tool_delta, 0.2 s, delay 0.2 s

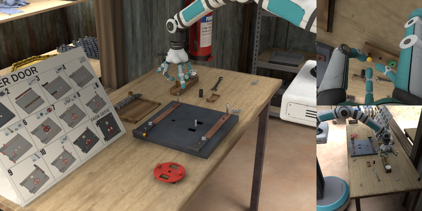R 68 633 1548, 0 100 0, 88 0 48, 30, tips 0 -23 133, 112 -36 130, 14 19 132, -13 18 132, -110 -35 132. Base. Camera 704, -1 44 90, 100 3 0

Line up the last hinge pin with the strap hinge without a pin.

R500500521500500500492t500504498i500500500m498497498r502497498l499499498 B500500500
